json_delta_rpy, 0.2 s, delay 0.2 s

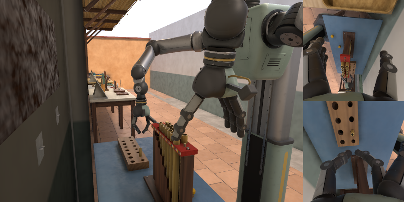R 462 -268 197, -1 1 -100, -100 1 1, 6, tips 0 -13 145, 23 102 130, 0 10 146, -23 102 129. L 476 356 415, -1 -17 -99, 100 -1 -1, 126, tips 0 76 145, 23 -74 147, 0 -74 147, -23 -74 147. Base. Camera 728 721 567, -30 -93 -20, -95 31 0

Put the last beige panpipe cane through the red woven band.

{"right": {"position": {"x": 0.1, "y": -8.5, "z": -5.7}, "grip": 0.15, "thumb": {"thumb_x": 0.0, "thumb_y": -7.1, "thumb_z": 0.0}, "middle": {"middle_x": 0.0, "middle_y": 6.5, "middle_z": 0.1}}, "left": {"position": {"x": -0.2, "y": 0.3, "z": 0.0}}}
